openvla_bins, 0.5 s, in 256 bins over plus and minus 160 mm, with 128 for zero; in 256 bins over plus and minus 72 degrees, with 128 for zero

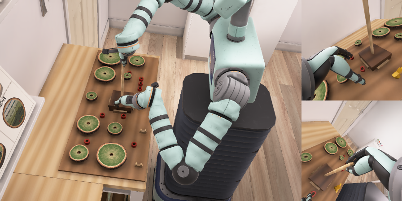R -110 -155 1278, -10 69 72, 1 -72 69, 1, tips 10 31 103, 21 47 106, 5 43 104. L -94 25 1315, -3 37 93, 98 20 -5, 76, tips 12 5 105, 18 -84 106, 4 -83 106. Base. Camera 1083, 10 -69 -72

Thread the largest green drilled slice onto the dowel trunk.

127 128 127 117 200 205 0 129 129 128 128 126 127 129 129 129 128 128 128 128 128 128 242 128 128 128 128 128 128 128 128 128 128 128 128
